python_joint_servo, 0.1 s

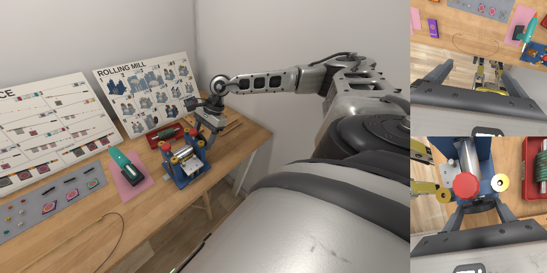R joints 81 76 -93 113 -77 66 -58, 376 -266 84, 0 39 -92, 100 0 0, 69. L joints 137 51 -104 112 -54 102 -119, 342 205 352, 0 0 -100, 0 -100 0, 110. Torso joints 392. Base. Head -40 46. Camera 101 -54 466, 53 -45 -72, -64 -77 0
right.servo_j([1.410, 1.322, -1.628, 1.977, -1.350, 1.155, -1.010])
right.gripper.move(0.069)
left.servo_j([2.395, 0.895, -1.807, 1.947, -0.946, 1.773, -2.085])
left.gripper.move(0.110)
torso.move(0.392)
base.move(0.000, 0.000, 0.000)
head.move(-0.699, 0.804)

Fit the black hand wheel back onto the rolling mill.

right.servo_j([1.405, 1.306, -1.630, 1.987, -1.351, 1.137, -0.993])
right.gripper.move(0.059)
left.servo_j([2.394, 0.900, -1.808, 1.946, -0.948, 1.774, -2.089])
